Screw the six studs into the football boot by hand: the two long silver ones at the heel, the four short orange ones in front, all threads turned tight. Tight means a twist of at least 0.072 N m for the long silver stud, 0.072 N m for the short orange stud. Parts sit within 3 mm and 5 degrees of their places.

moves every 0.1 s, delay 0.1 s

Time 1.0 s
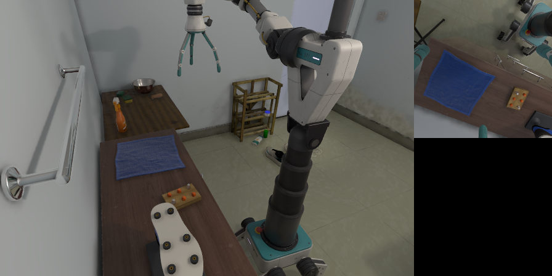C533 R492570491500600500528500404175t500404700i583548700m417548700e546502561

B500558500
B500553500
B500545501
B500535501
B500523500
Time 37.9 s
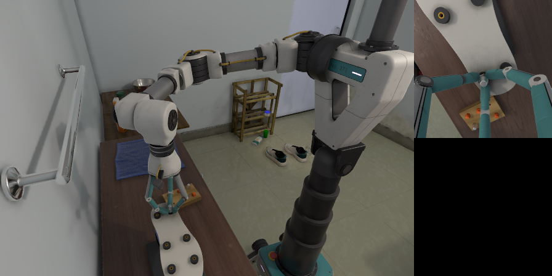C533 R474632364500600500413500550014t500487700i514503699m492509699e491556451

R500494498500492500500t500499500i501502500m498500500
R501489498t500498500i502502500m498501500
R502481502500496501500t500494499i503504500m494502500
R503473508500497501500i503504500m494501500
R505473521500497500500t500496500i502504500m495501501
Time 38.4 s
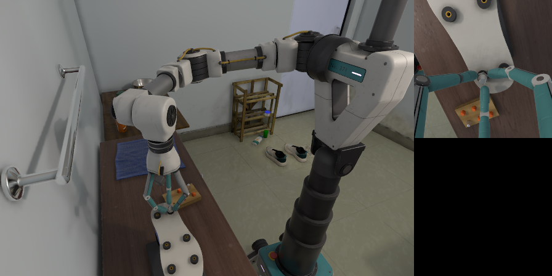C533 R473627365500600500410500543024t500480699i517507699m486510699e491554452

R507480539500496500500m497500501
R509492556500496500500
R511503570500496500500
R512513576500496500500
R513522577501496499500
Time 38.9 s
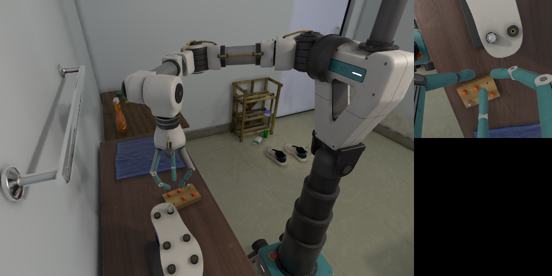C533 R476624386499600499408500538028t500479699i518510699m483510699e493552474

R512531574501496499500
R512539570
R511546562501498500500
R510551552501498500500
R507552539500497500500
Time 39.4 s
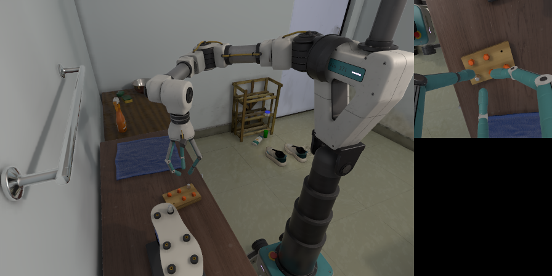C533 R481641414500600500406500535028t500479699i518510699m483510699e504558499

R505549526e515513520
R503541515500498500500
R502531507500498500500
R502520502500498500500
hold
